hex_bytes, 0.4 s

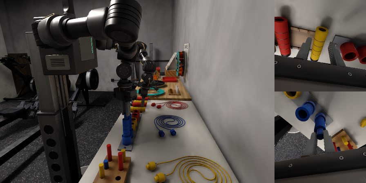R -63 298 707, -1 100 -1, 78 0 -62, 17. L 32 405 1128, -17 98 2, -14 0 -99, 42. Base. Camera 474, -1 26 96, 100 2 0

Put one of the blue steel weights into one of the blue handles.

8018008B3800800800FFF8058028018008008009DD800800800
